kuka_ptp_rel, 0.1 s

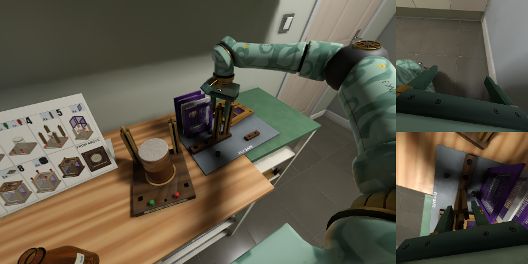R joints 110 51 -106 87 -114 102 -119, 539 -326 994, 0 0 -100, 85 53 -1, 43. L joints -5 26 -55 40 70 -64 17, -97 336 468, -71 -1 -71, 12 98 -13, 110. Torso joints 311. Base. Head -27 44. Camera 150 -37 1350, 64 -32 -70, -45 -89 0

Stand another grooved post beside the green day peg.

R: PTP_REL {A1 -0.70, A2 0.05, A3 0.04, A4 0.12, A5 -0.10, A6 -0.74, A7 0.45}
